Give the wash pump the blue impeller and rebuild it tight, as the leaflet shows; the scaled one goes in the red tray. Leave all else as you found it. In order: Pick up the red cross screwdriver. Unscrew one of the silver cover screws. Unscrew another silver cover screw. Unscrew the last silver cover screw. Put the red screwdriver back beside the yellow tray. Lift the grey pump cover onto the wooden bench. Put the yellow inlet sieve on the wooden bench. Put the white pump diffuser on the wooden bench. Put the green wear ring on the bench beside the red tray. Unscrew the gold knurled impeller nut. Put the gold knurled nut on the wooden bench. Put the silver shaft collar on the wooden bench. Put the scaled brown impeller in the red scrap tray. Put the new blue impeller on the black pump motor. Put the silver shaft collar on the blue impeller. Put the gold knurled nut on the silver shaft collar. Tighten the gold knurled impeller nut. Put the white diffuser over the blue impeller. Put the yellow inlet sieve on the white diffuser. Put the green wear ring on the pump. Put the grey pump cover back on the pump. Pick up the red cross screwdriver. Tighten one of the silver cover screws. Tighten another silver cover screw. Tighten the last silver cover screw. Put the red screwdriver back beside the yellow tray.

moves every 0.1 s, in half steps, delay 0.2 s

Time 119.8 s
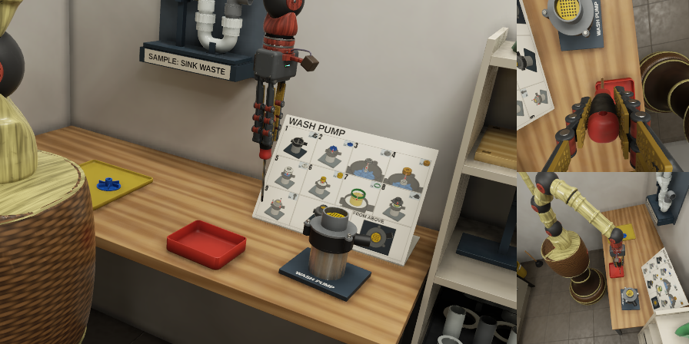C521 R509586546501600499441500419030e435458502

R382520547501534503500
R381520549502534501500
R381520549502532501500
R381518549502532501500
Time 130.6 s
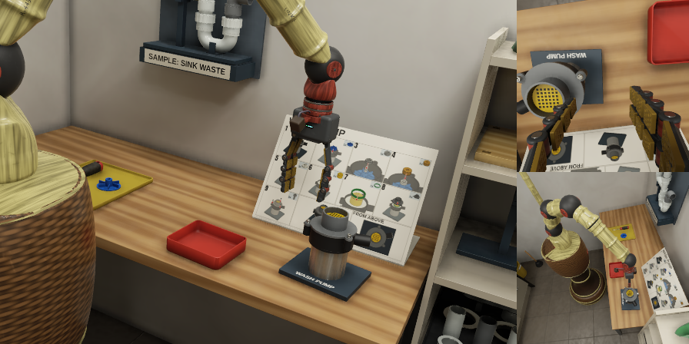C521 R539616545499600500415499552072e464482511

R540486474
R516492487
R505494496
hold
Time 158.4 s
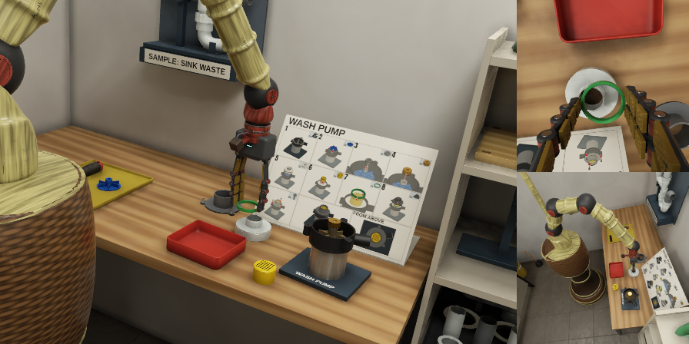C521 R505641581500600501415500553058e455493534

R413548520
R437542514
R459534506
R479524502
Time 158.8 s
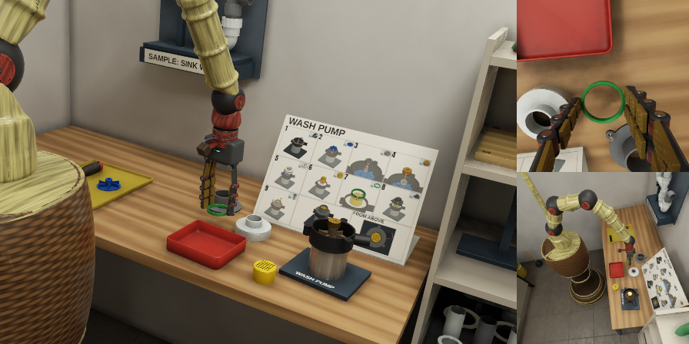C521 R486650586500600500415500553058e447494541

R488520499
R494520501500500500500
R497520501
R498514499
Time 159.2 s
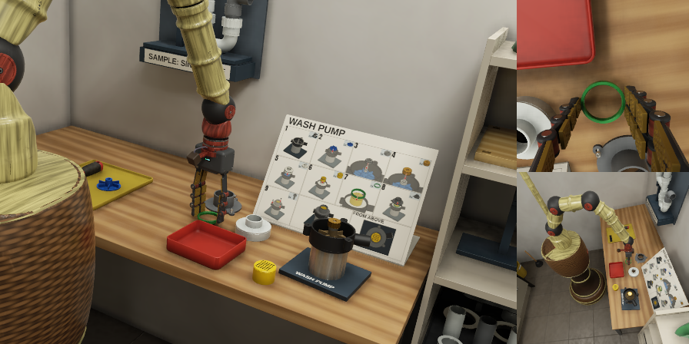C521 R482656587500600500415500553058e446498544

hold
hold
hold
hold
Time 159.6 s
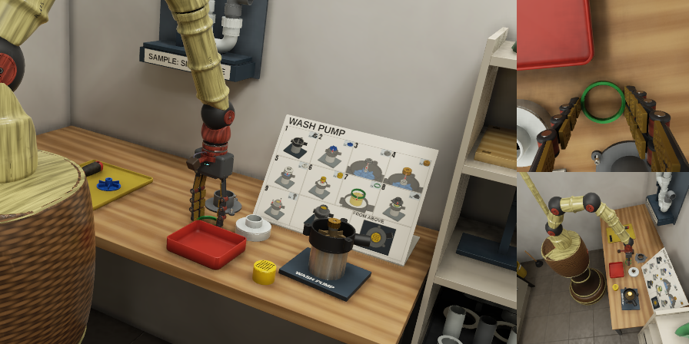C521 R482659587500600500415500553058e447500545

R498496499500500500514
hold
hold
hold
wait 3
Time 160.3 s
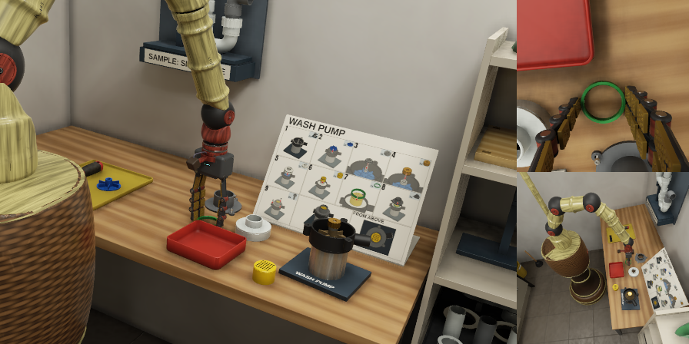C521 R482659587500600500415500553063e447500545

hold
R498488499
R498472499500502500500
R506456495500510500500
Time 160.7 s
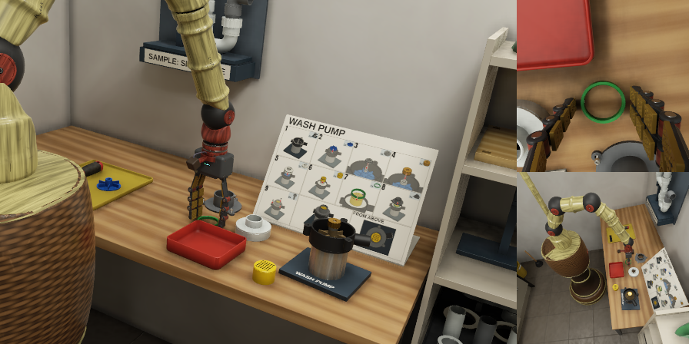C521 R482659587500600500415500553072e447500545

R517448485500522500500
R537452472500542500500
R558456458500568500500
R574462446500588500500
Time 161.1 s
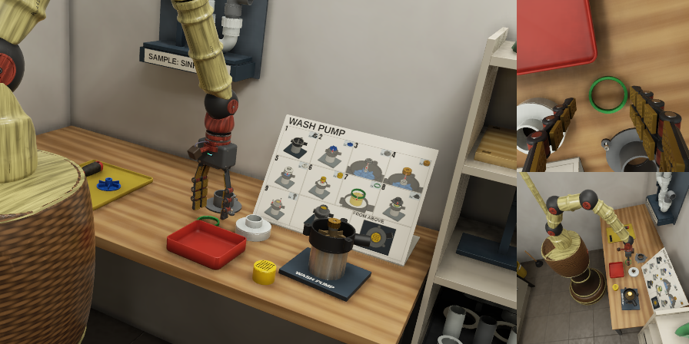C521 R484651585500600500422500562072e446495542

R580460444498594499500
R581460442497594501500
R580460444498594499500
R579462443498596499500
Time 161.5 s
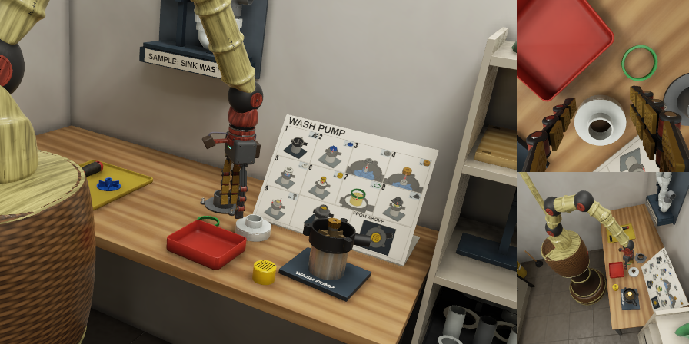C521 R500643574500600500473500596072e452490533

R577460444498596499500
R577458444498596499500
R576460443498594499500
R579460443499594497500
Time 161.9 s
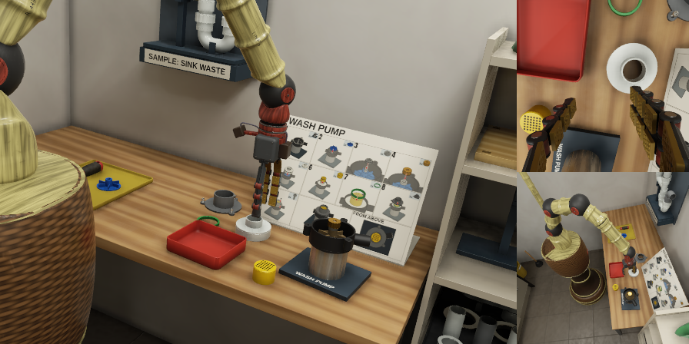C521 R517635562499600500541500591072e458488524

R579460443498596499500
R579458445498596499500
R577460444498594499500
R575462445499592497500
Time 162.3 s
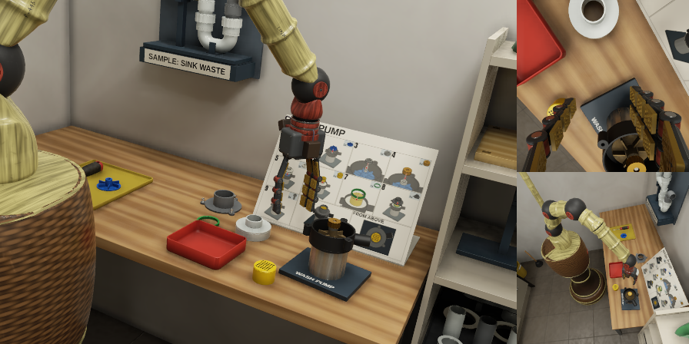C521 R534627550500600500590500544072e464487516

R572462448499588497500
R560468456500574500500
R542476468500554500500
R523486482498532499500
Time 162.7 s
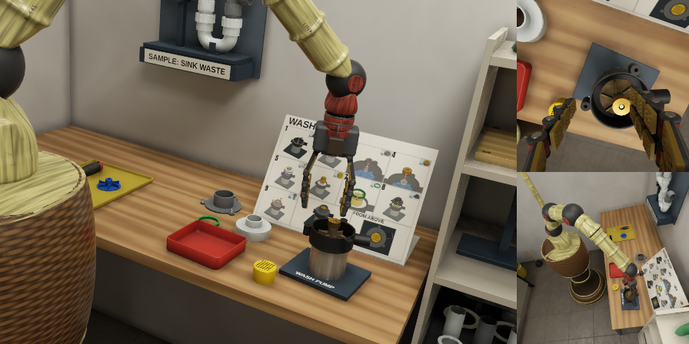C521 R550620539500600500598500481072e470488509

R507490493
R498494499
hold
hold
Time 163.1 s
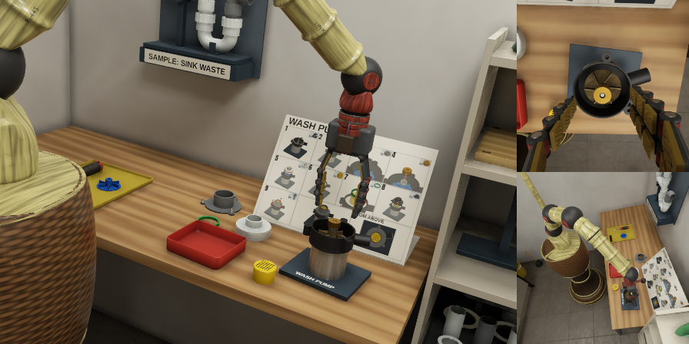C521 R554618536499600500592500461072e473489507

R498516499500500500469
R498534499
R496542499
R497532501501500498500
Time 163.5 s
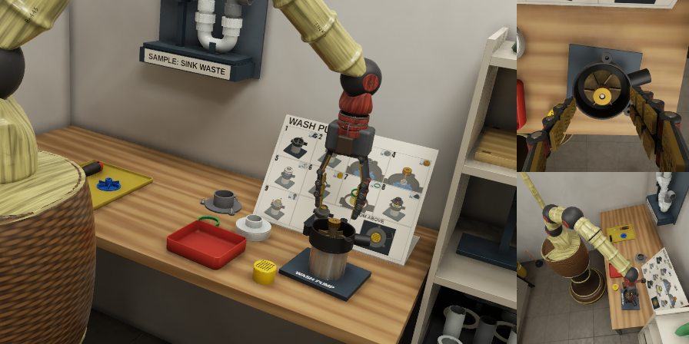C521 R554620536499600500592500462072e473490507

R496516499
hold
hold
hold
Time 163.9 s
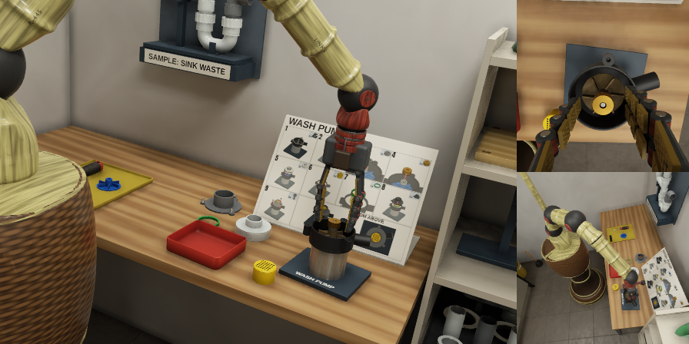C521 R554627536500600500592500462056e475494508

hold
hold
R498496499500500500482
hold
hold
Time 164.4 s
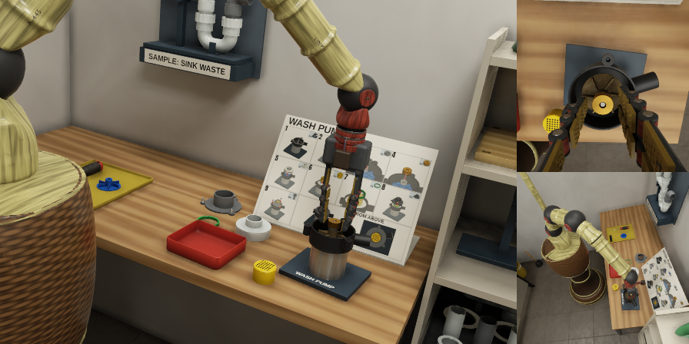C521 R554627536500600500592500462041e475494508

hold
hold
hold
R498496499
hold
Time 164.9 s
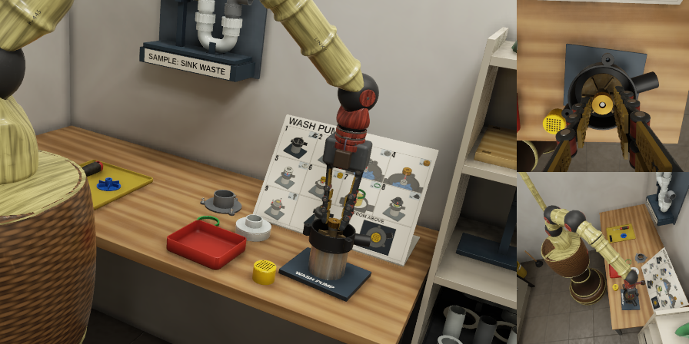C521 R554627536499600500592500462027e475494508

R498496499501474498496
R498496499501430498500
R498496499500394500500
R499496502500382500500
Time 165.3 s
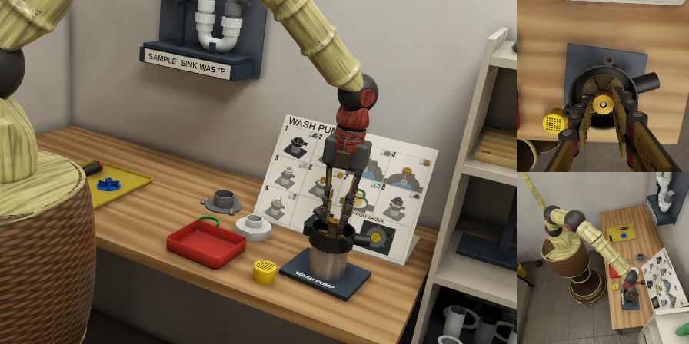C521 R554627536500600500595500467026e475494508

R499496502500380500500
R497496501503382499500
R497496501502382501500
R497496501502382501500
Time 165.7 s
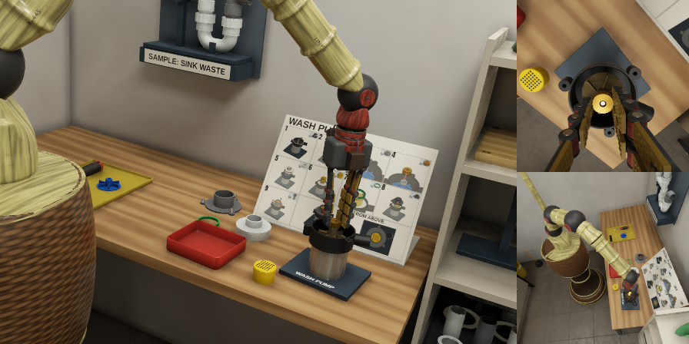C521 R554627535500600499590500544025e475494508

R497496501500382500500
R496496499500382500500
R496496499500382500500
R496496499502382501500
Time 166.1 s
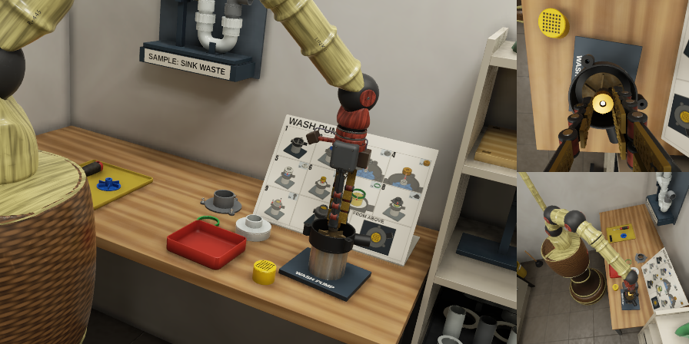C521 R555627536500600500526500597025e475494508

R496496499502382501500
R496496499502382501500
R497496498500382500500
R497496498500382500500
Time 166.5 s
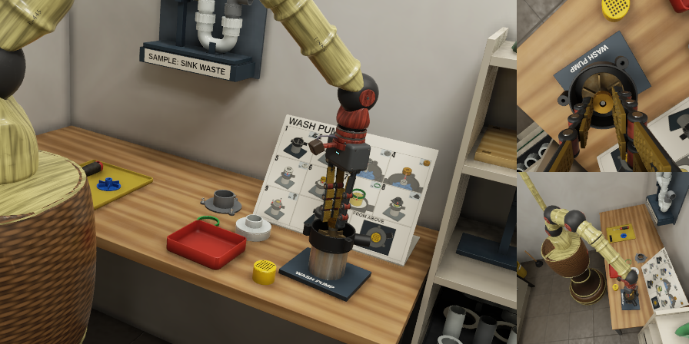C521 R555627536500600500445500583025e475493508

R497496498500382500500
R497496498500382500500
R498496496500382500500
R498496496500382500500
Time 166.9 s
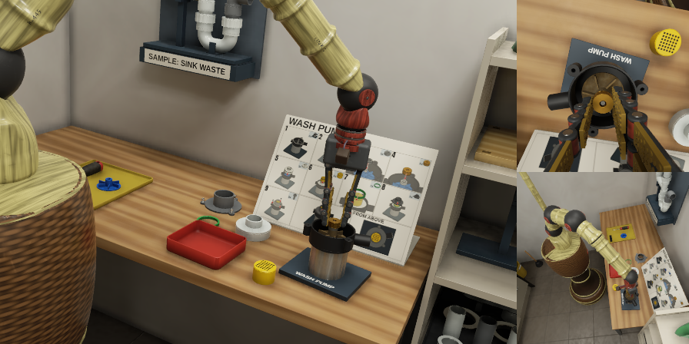C521 R554627536500600500401500514025e475493508

R498496496500382500500
R499496497500382500500
R499496497500380500500
R499496497500380500500
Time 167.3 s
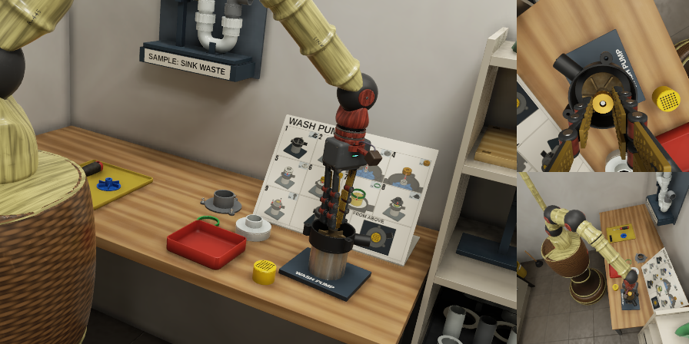C521 R554626536500600500424500435025e475493508

R499496497501408498500
R501496498501454498500
R501496498499486497500
hold
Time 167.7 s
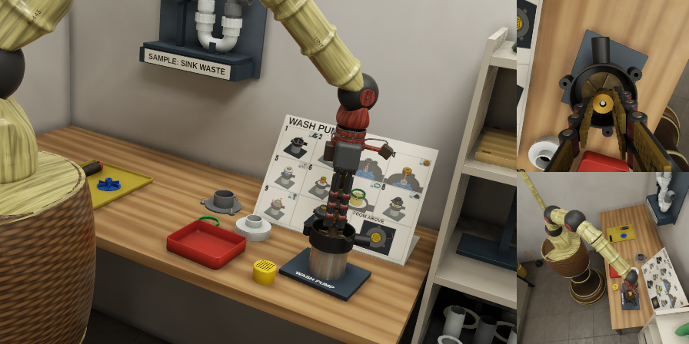C521 R554626536499600500493500400025e475493508

hold
R498496499500500500500
hold
hold
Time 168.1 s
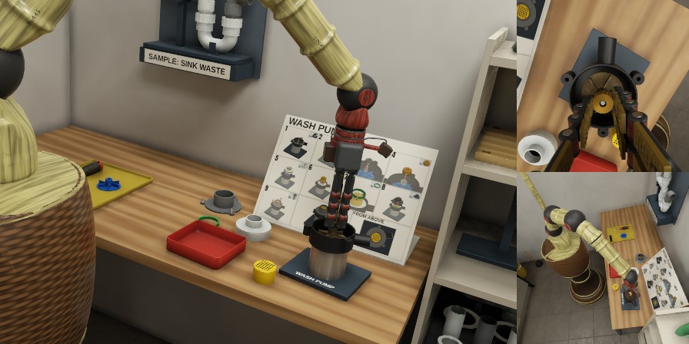C521 R554626536500600500500500400025e475493508

hold
R497496498500500500500
hold
hold
hold
R496496499500500500510
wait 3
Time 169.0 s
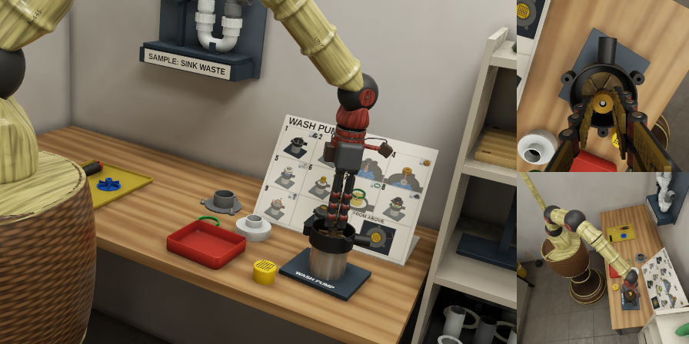C521 R554626536499600500500500400025e475493508

hold
R498496499
R498496499501512498500
R501496498499550497500
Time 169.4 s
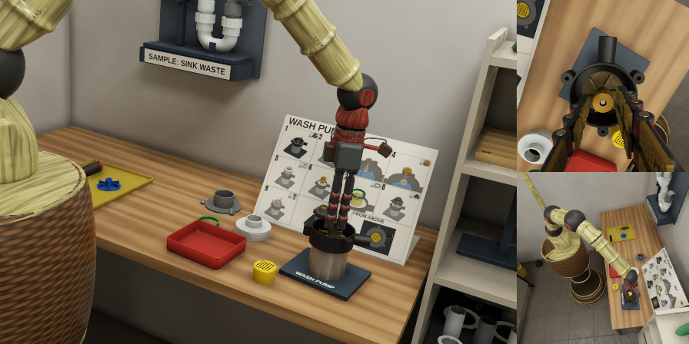C521 R554626536499600500500500400035e475493508

R501496498498586499500
R500496500500608500500
R498496499500614500500
R498496499500618500500
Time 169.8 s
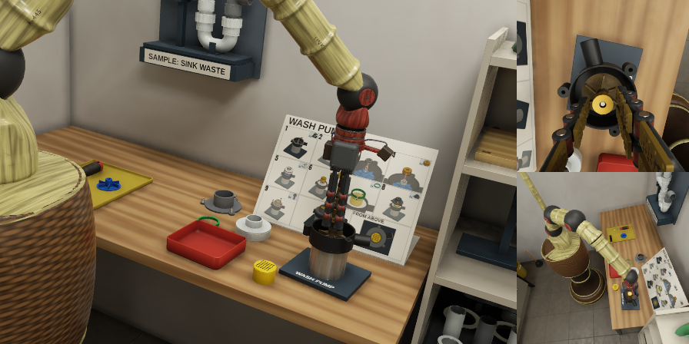C521 R554626536500600500459500409035e475493508

R497496498500618500500
R497496498498618499500
R497494498498618499500
R497496501500618500500
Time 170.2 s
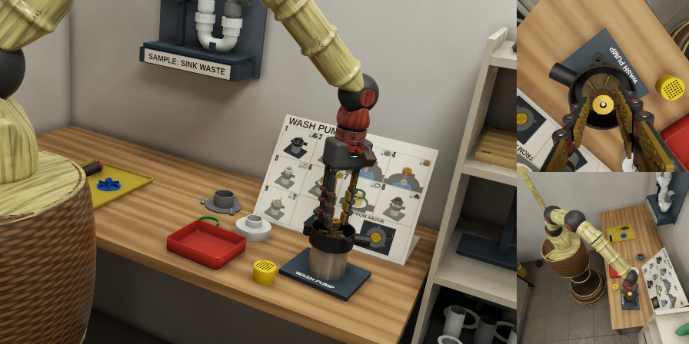C521 R554627536500600500405500470035e475493508

R497496501500618500500
R497496498500618500500
R498496499500618500500
R497496498500618500500
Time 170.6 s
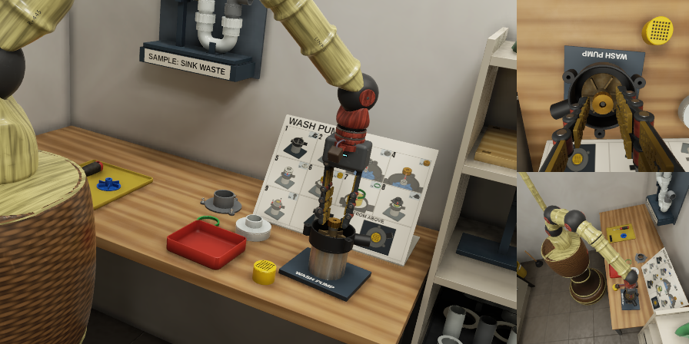C521 R554626536500600500414500552035e475493508

R497496498498618499500
R498496499498618499500
R497496501500618500500
R496496499500618500500
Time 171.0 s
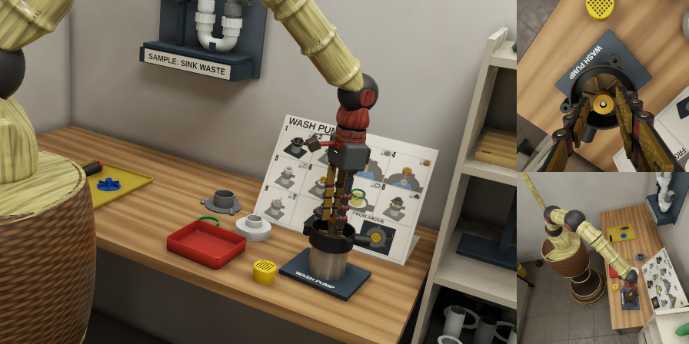C521 R554626536500600500482500598035e475493508

R497496498500618500500
R497496498500618500500
R498496499500618500500
R497494501498618499500
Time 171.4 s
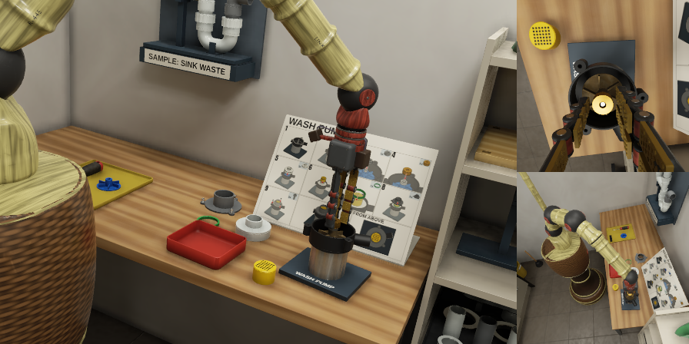C521 R554627536500600500562500578035e475493508

R497496501498618499500
R497496501501618498500
R497496498501612498500
R497494498500574500500
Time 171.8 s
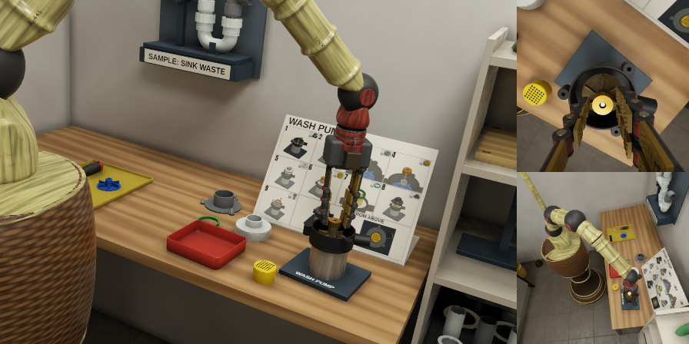C521 R554627536500600500600500505035e475493508

R497496498500530500500
hold
hold
hold
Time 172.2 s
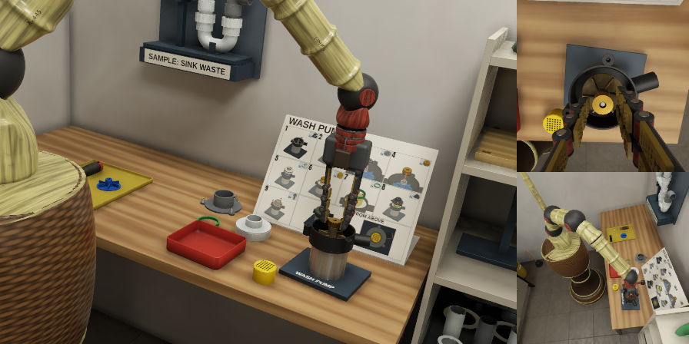C521 R554626536500600500592500462035e475493508

hold
hold
R497494498
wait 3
R496496499500500500488
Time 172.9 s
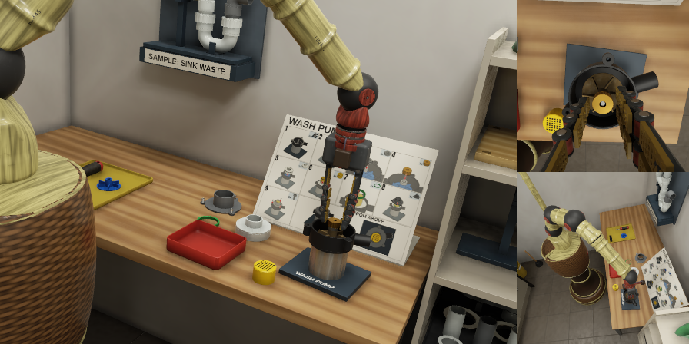C521 R554626536500600500593500462035e475493508

hold
hold
R498496499
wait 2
R498496499500480500500
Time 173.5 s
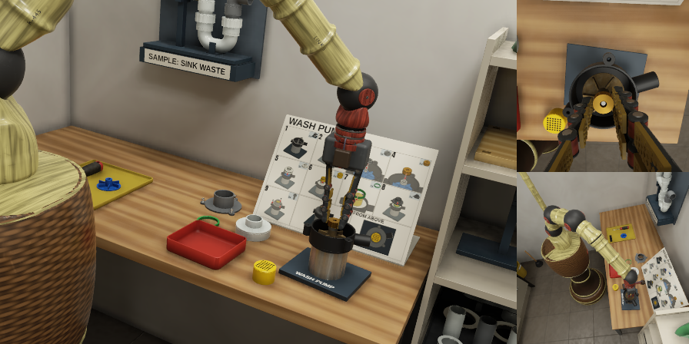C521 R554626536500600500593500462026e475493508

R498496499500436500496
R498496499500398500500
R498496499501384498500
R498496499501382498500
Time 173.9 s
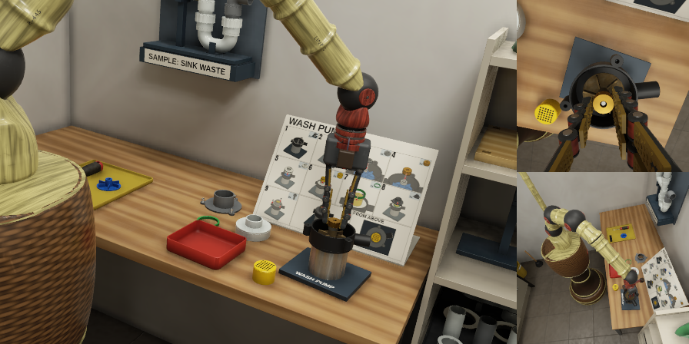C521 R554626536500600500600500491026e475493508

R498496499500382500500
R498496499500382500500
R497496501500382500500
R497496501502382501500
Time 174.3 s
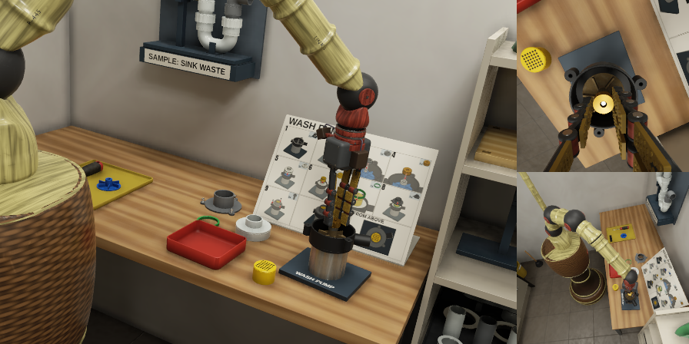C521 R554626536500600500573500569026e475493508

R497496501502382501500
R496496499500382500500
R496496499501382498500
R496496499502382501500
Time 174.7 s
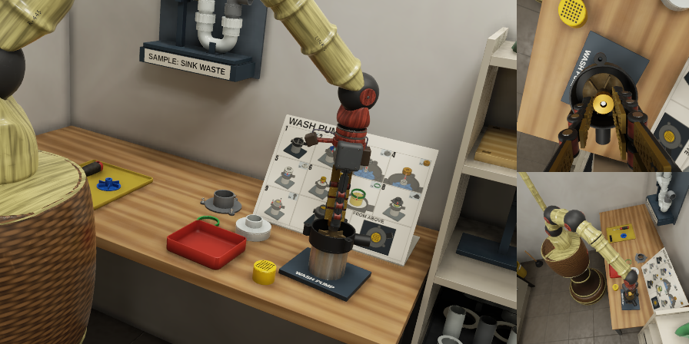C521 R554626536500600500497500600026e475493508

R496496499502382501500
R496496499500382500500
R496496499500382500500
R496496499500382500500
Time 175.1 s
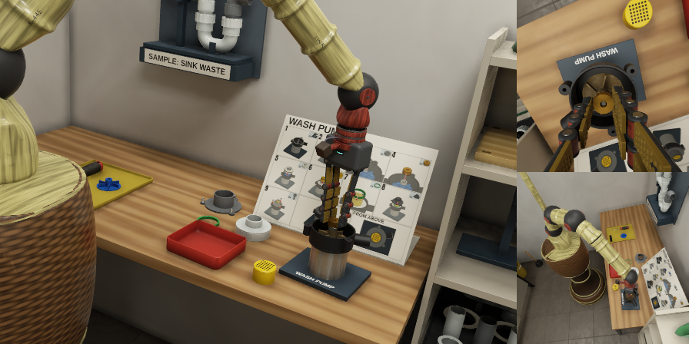C521 R554626536500600500423500564026e475493508

R494496498500382500500
R494496498500382500500
R494496498500382500500
R495496497500382500500
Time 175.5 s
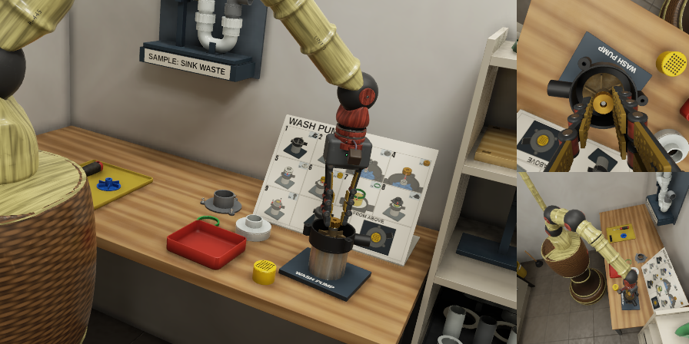C521 R554626536500600500401500484026e475493508

R495496497500382500500
R495496497500382500500
R495496497500382500500
R497496498500402500500
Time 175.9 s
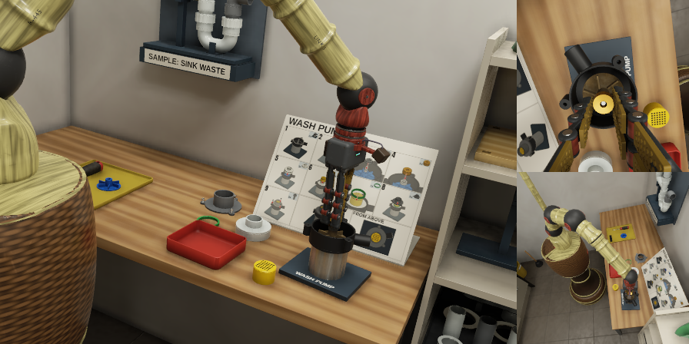C521 R554626536500600500447500415026e475492508

R497496498500446500500
hold
hold
R497496498500502500510
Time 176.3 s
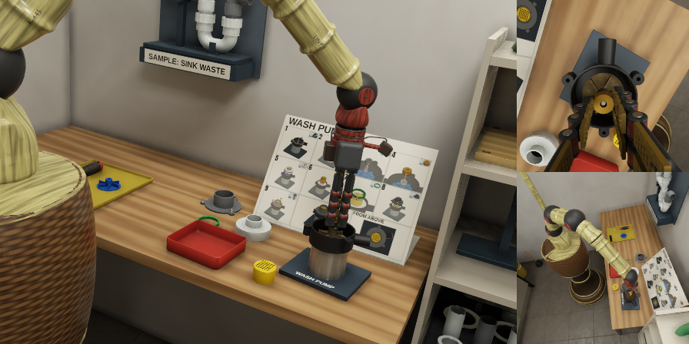C521 R554626536500600500500500400026e475492508

R497496498500500500509
hold
hold
hold
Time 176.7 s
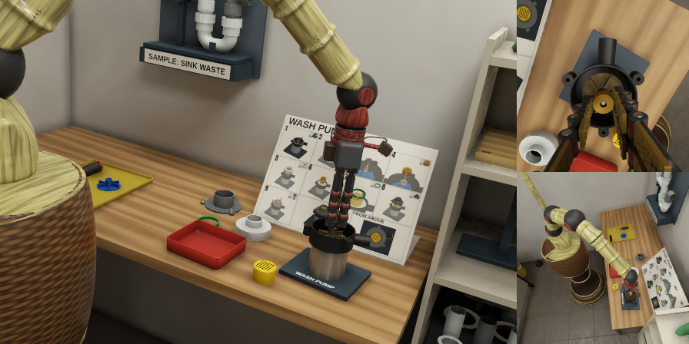C521 R554626536500600500500500400029e475492508

R498496499
R498496499500506500500
R497496498500544500500
R497496498500588500500
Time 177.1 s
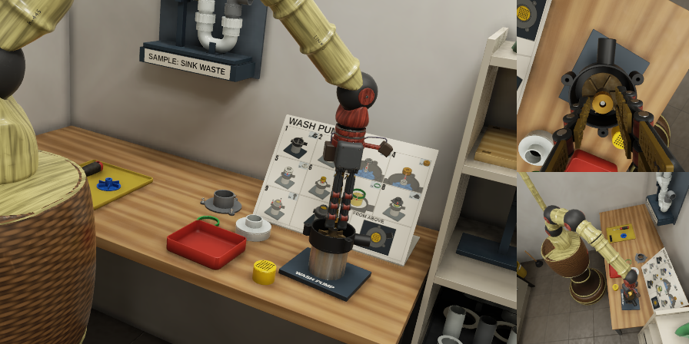C521 R554626536500600500499500400035e475493508

R497496498500612500500
R497496501500616500500
R497496501500618500500
R498496499500618500500
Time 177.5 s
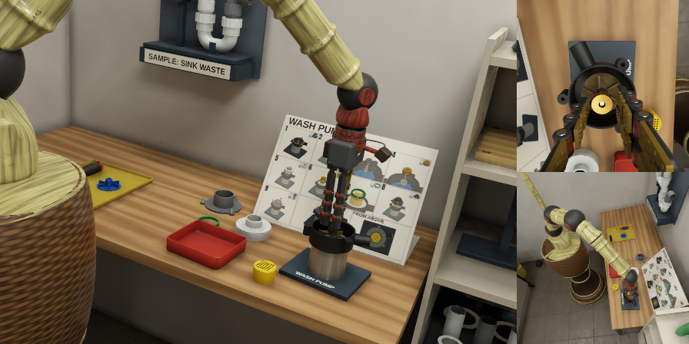C521 R554626536500600500441500419035e475493508

R498496499500618500500
R497496498498618499500
R497496498498618499500
R496496499500618500500
